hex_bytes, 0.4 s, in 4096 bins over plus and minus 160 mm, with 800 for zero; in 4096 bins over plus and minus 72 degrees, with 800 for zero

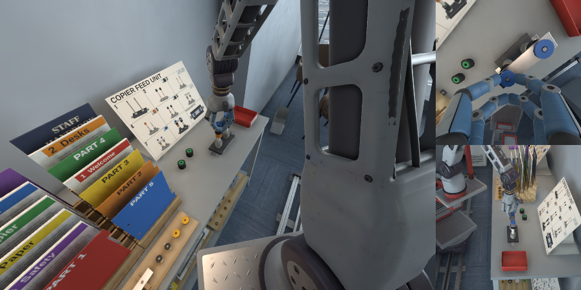R 10 424 495, -1 100 0, 94 0 33, 19, tips 19 -18 145, 18 17 145, -18 5 141, -18 -5 141. Head -9 47. Camera 574, 0 73 68, 100 0 0

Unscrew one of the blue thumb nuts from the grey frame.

85A8A57FC80180325FF737F57C482780084684480084283E8007BE83E800800
